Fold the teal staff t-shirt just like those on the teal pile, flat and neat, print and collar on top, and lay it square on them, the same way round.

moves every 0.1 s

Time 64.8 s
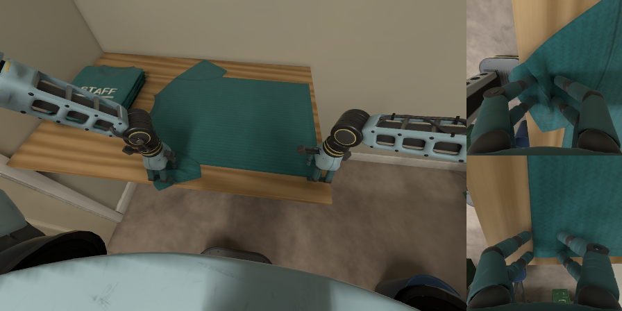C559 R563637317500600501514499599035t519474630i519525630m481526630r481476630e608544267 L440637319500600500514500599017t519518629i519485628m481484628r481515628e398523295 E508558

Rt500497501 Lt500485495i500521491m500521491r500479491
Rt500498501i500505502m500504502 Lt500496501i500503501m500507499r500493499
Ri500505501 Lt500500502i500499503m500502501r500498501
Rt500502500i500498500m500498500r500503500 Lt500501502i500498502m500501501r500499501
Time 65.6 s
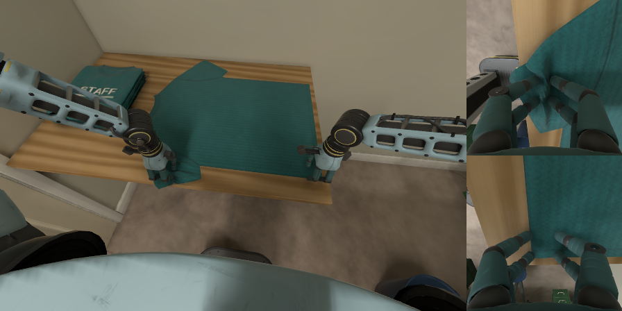C559 R563637317500600501514499599032t519474631i519523630m481523630r481477630e608544267 L440637319500600500514500599014t519516629i519486629m481486629r481514629e398523294 E508558

Rt500499500i500505501m500505501 Lt500510502i500489502m500490502r500513502
Ri500505501m500505502 Lt500507501i500492501m500492501r500510501
R500502500 Lt500505501i500494501m500493501r500508501
Ri500502501m500503501 Lt500500501i500499501m500498501r500501501
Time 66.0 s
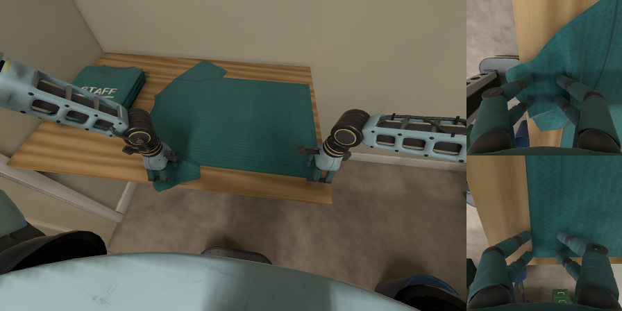C559 R563637317500600501514500599038t519473631i519527631m481526631r481473631e608544268 L440636319500600500514500599035t519526631i519475631m481475631r481526631e398523295 E508558

Rt500505499i500493499m500494499r500507499 Lt500492498i500512497m500512497r500487497
Rt500502500i500498500m500499500r500502500 Lt500481494i500527490m500527490r500472490
Rt500506499i500490498m500491498r500510498 Lt500474489i500537481m500537481r500462481
Rt500499501i500501501m500501501r500498501 Lt500482493i500526488m500526488r500474488
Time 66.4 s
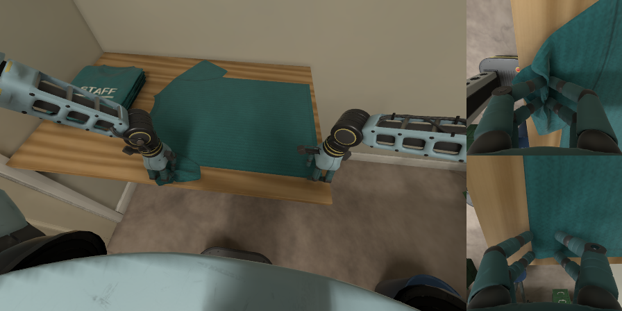C559 R563637317500600501514499599029t519477630i519522630m481522630r481479630e608544267 L440637319500600500514500599000t519511626i519494625m481492626r481508626e398523294 E508558

Lt500494499i500508498m500511496r500489496
Rt500501500i500499500m500499501r500501500 Lt500496500i500506499m500509497r500491497
Rt500507498i500491498m500491498r500510497 Lt500501501i500498501m500502500r500498500
Rt500512496i500484495m500485495r500517494 Lt500507503i500489504m500492503r500508503
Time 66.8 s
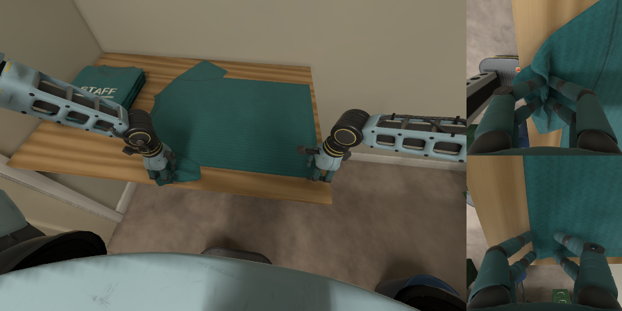C559 R563637317500600501514499599028t519478631i519522630m481522630r481479630e608544267 L440637319500600500514500599001t519511628i519494627m481492627r481509627e398523295 E508558

Rt500508497i500487496m500488496r500513496 Lt500509503i500485505m500488504r500512504
Rt500503500i500494499m500495499r500505499 Lt500510503i500486504m500486504r500513504
Ri500501502m500500502r500499502 Lt500509503m500488503r500511503
Rt500498502i500504502m500502502r500497502 Lt500507502i500493502m500490502r500509502
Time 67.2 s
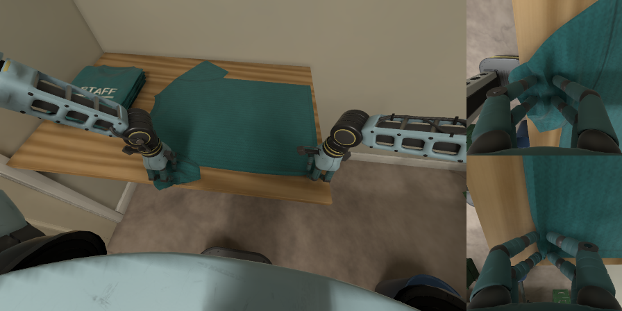C559 R563637317500600500514500599010t519485629i519511628m481513628r481489628e608544268 L440636319500600500514500599022t519520631i519481630m481481631r481519631e398523295 E508558

Ri500504502m500503502r500497502 Li500495501
Lt500498499i500502499m500503499r500497499
Rt500498501i500505502m500504502r500496502 Lt500491497i500513496m500514496r500486496
Rt500496501i500507502m500507502r500494502 Lt500484494i500523491m500524491r500476491
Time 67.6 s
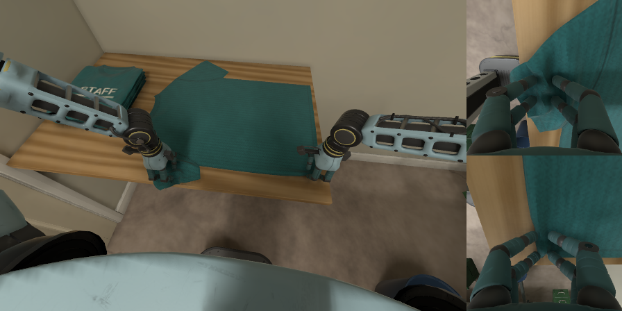C559 R563637317500600500514500599014t519483630i519514629m481514629r481485630e608544268 L440637319500600500514500599016t519517630i519485629m481484630r481516630e398523295 E508558

Rt500496501i500508502m500507502r500493501 Lt500480492i500528487m500529486r500471486
Ri500508502m500508502 Lt500488496i500518492m500518492r500482492
Ri500507502m500508502 Lt500496499i500506498m500509497r500491497
Rt500503499i500499500m500500501r500505499 Lt500497500i500505499m500508498r500493498
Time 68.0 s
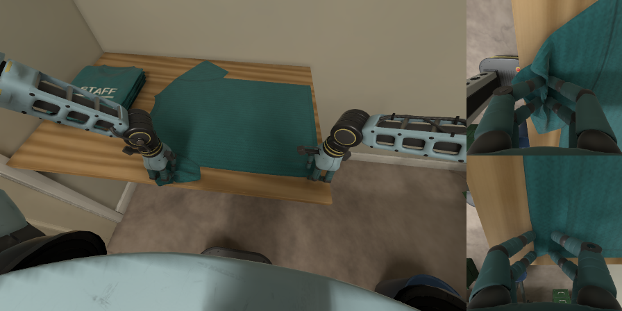C559 R563637317500600500514500599022t519480631i519518630m481518630r481480631e608544267 L440637319500600500514500599000t519510628i519493627m481491627r481508627e398523295 E508558

Rt500507498i500491498m500491498r500512497 Lt500500501i500500501m500502500r500498500
Rt500512496i500483494m500483494r500520493 Lt500505502i500493503m500495502r500505502
Rt500512496i500482493m500482493r500519493 Lt500507503i500490504m500492503r500508503
Rt500506498i500491497m500490497r500509497 Lt500508502i500490503m500491503r500509503
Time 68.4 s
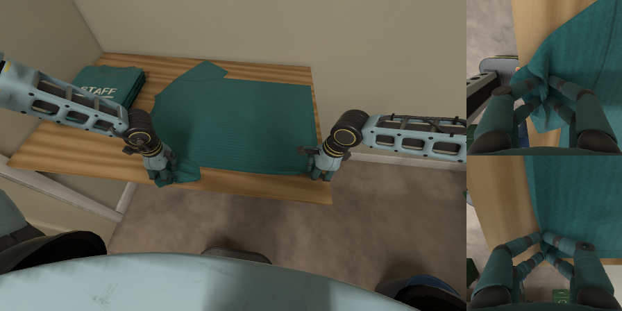C559 R563637317500600500514500599000t519490628i519506627m481509627r481492628e608544267 L440637319500600500514500599009t519513630i519488630m481488629r481512630e398523294 E508558

Rt500501501i500499501m500496500r500503500 Lt500507503i500491503m500491503r500509503
Rt500499502i500501502m500499501r500501501 Lt500506502i500492502m500493502r500508502
Rt500499501i500502501r500500501 Lt500499500i500502500m500501500r500499500
Rt500497501i500505502m500502501r500497501 Lt500492497i500513496m500512496r500488496
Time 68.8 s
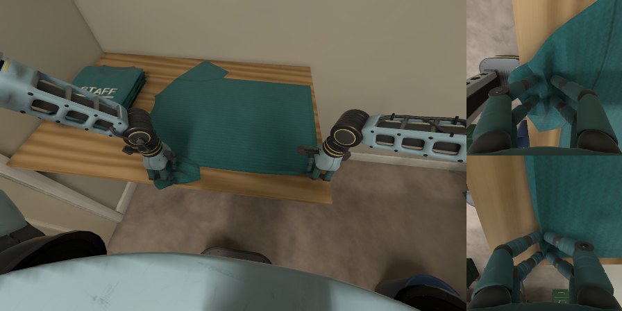C559 R563637317500600500514500599002t519489629i519507628m481509629r481491629e608544268 L440636319500600500514500599017t519517631i519484631m481484631r481516631e398522295 E508558

Rt500495502i500508503m500506502r500494502 Lt500486494i500522491m500521491r500478491
Rt500495502i500509503m500507503r500493502 Lt500486494i500522490m500522490r500478490
Ri500509503m500508503r500493502 Lt500493498i500511495m500512495r500488495
Ri500508502m500508502r500496500 Lt500497500i500505498m500507498r500493498
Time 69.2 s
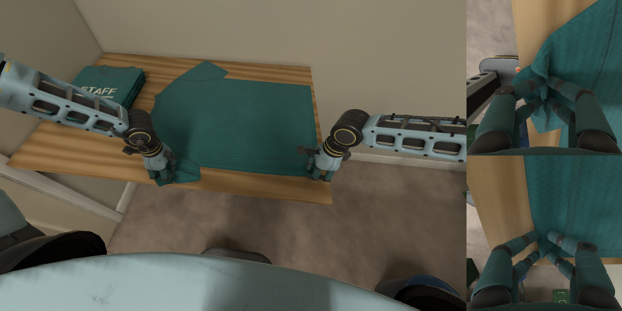C559 R563637317500600500514500599013t519484631i519513630m481512630r481484631e608544268 L440637319500600500514500599000t519510628i519493628m481492628r481508629e398523295 E508558

Rt500501500i500503502m500504502r500501500 Lt500494498i500510495m500512495r500488495
Ri500502501r500501499 Li500510496
Rt500505498i500495499m500495499r500508498 Lt500495498i500508497m500509496r500491496
Rt500509497i500489496m500489496r500513495 Lt500497499i500505498m500507497r500493497
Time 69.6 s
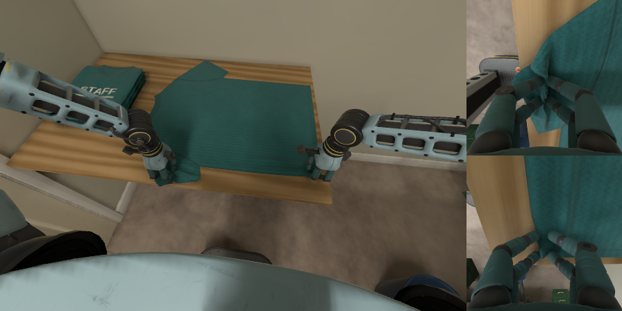C559 R563637317500600500514500599009t519487630i519512630m481512630r481487630e608544267 L440637319500600500514500599000t519510629i519493629m481492629r481508629e398523295 E508558

Rt500514494i500480491m500481491r500521491 Lt500493498i500511495m500512495r500487495
Rt500518491i500474485m500474485r500526485 Lt500488495i500518490m500520490r500480490
Rt500517491i500475485m500473484r500526484 Lt500486493i500522487m500523487r500477487
Rt500519489i500472481m500470480r500530480 Lt500480489i500529480m500531480r500470479
Ri500471480m500469479r500531479 Li500530479m500531478r500469478
Rt500520488 Lt500480488
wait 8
R500499498 L500499498499500500500
R500498497499500500500 L500498497498500500500
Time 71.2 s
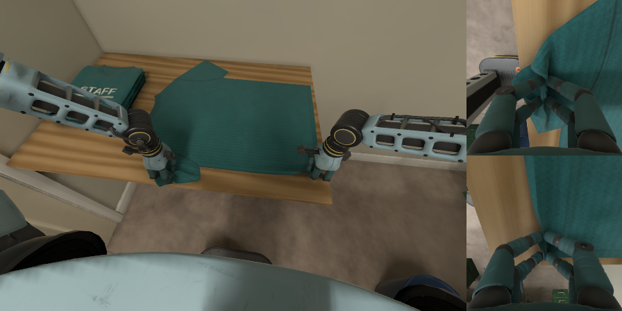C559 R563637317500600500514500599000t519491629i519507628m481508629r481492629e608544267 L440637319500600500514500599000t519509629i519493629m481492629r481508629e398523294 E508558

R500497495498500500500 L499496496496500501500
R499496493 L499495494495500501500
R499495491497500501500 L498494491494500501500
R499494489497500501500 L499494489494500501500
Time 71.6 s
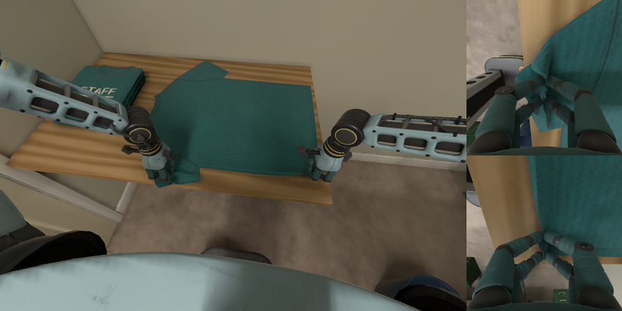C559 R563636315500600498514502599000t519491629i519507628m481508629r481492629e609544266 L440635317499600495514505599000t519509629i519493629m481492629r481508629e397523294 E508558

R499494486496500501500 L498494486493500501500
R498494484496500500500 L498494484493500501500
R498495480496500500500 L497494481492500501500
R498495478496500500500 L496494478492500501500
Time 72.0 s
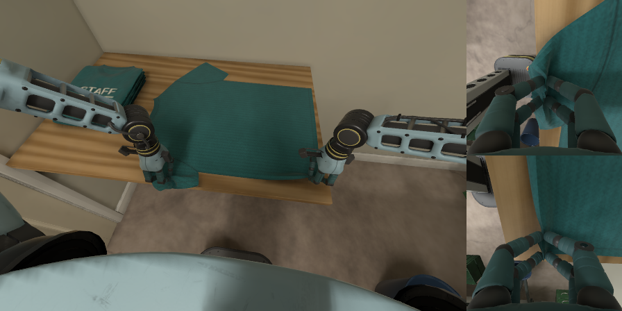C559 R563634311499600494514506599000t519491629i519507628m481508629r481491629e610543265 L439634313498599488514512598000t519509629i519493629m481492629r481508629e396522293 E508558

R497496474496500501500e507505490 L496495475492500501500
R497496473496500501500e508509488 L496496472492500501500
R497497470496500501500 L496497470492500501500
R497498469496500500500 L496498469492500501500
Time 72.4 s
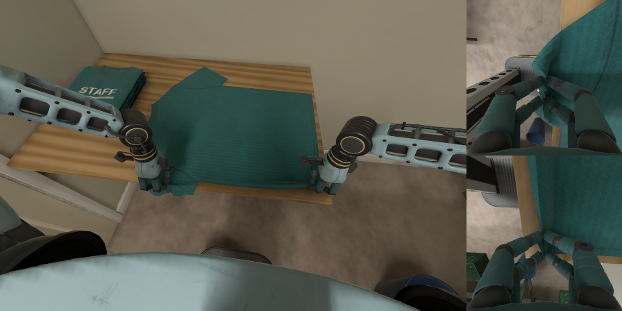C559 R562634303498599490514510599000t519491629i519507628m481508629r481491629e613546261 L438633304497598479514521597000t519509629i519493629m481492629r481508629e394522291 E508558

R496498467496500500500 L496498468492500501500
R496499467496500500500 L495499467492500501500
R496500468496500501500 L495499468493500501500r500469478
R496500469496500501500 L495500469494500501500
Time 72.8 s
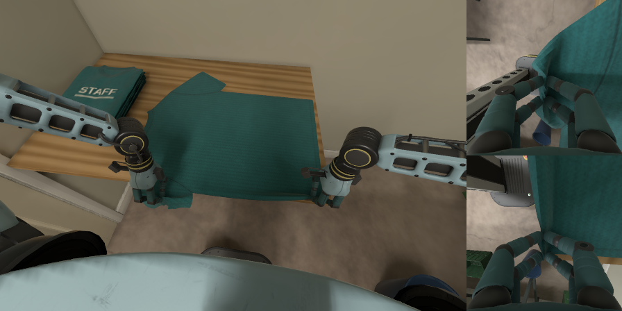C559 R560633293498599486514514598000t519491629i519507628m481508629r481491629e615547256 L436633294496596471513529595000t519509629i519493629m481492629r481508629e393522289 E508558

R497500472 L496500471495500501500m500532478
R497500476498500500500 L497500475495500501500
R498500483 L498500483
hold
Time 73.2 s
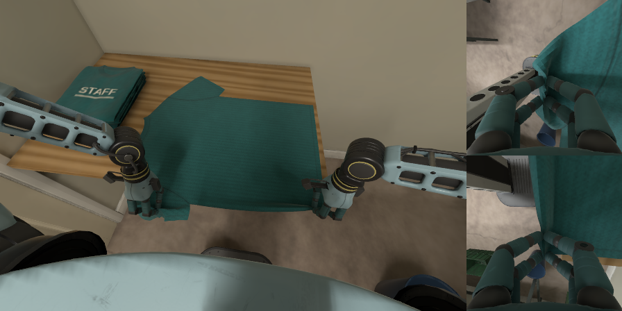C559 R559633286498599484514516598000t519491629i519507628m481508628r481491629e617548253 L435633287495594467513533593000t519509629i519493629m481492629r481508629e392522289 E508558

R500500496499500500500 L499500496
hold
hold
hold
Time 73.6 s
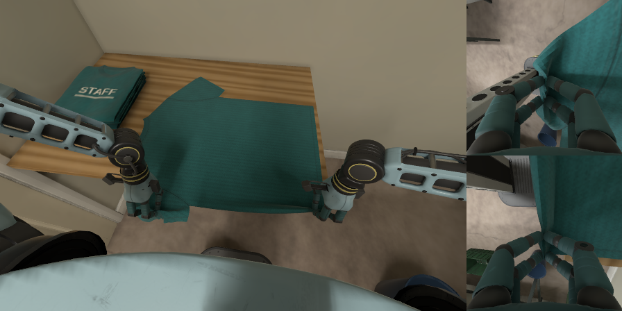C559 R559633284498598483514517598000t519491629i519507628m481508628r481491629e617548252 L435633286495594466513535593000t519509629i519493629m481492629r481508629e392522288 E508558

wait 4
R500498500 L500495500
R500495502499500500500 L500490502
R500493504498500500500 L501485504
R500492505 L501482506
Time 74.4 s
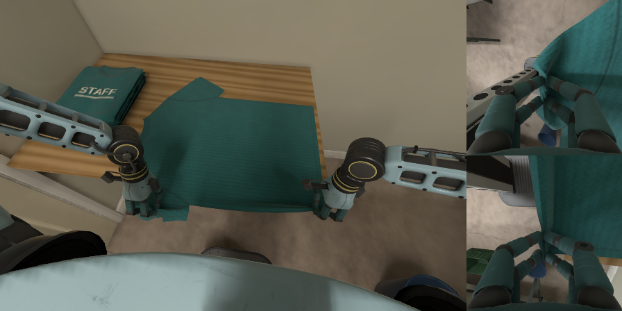C559 R559632285498598482514518597000t519491629i519507628m481508628r481491629e617548253 L435630286495594466513535593000t519509629i519493629m481492629r481508629e391521287 E508558

R501491506498500501500 L501480509499500500500
R501490506497500501500 L501479511
R501490507 L501479513
R501490508497500500500 L502479515499500500500
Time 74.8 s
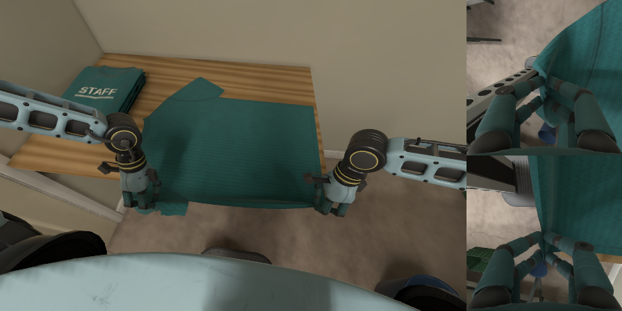C559 R560630287497598479514521597000t519491629i519507628m481508628r481491629e616547254 L435624290495594465513535593000t519509629i519493629m481492629r481508629e390519284 E508558

R501490509497500500500 L503478517
R502490510496500500500 L503478519499500500500
R502490511496500500500 L503478520
R502491512496500501500 L503478522498500500500
